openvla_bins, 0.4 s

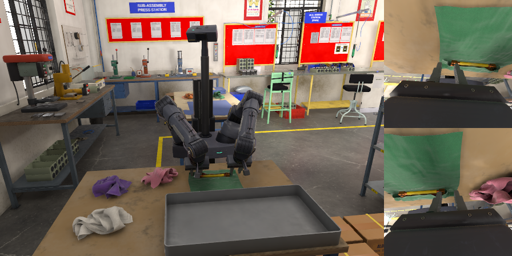R 20 223 1227, -3 61 79, -100 4 -7, 30. L 217 214 1239, -3 62 79, -100 4 -7, 30. Base. Camera 665, -3 -95 -32

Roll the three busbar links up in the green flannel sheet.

126 145 82 80 131 124 70 133 144 83 81 130 124 70 128 128 128
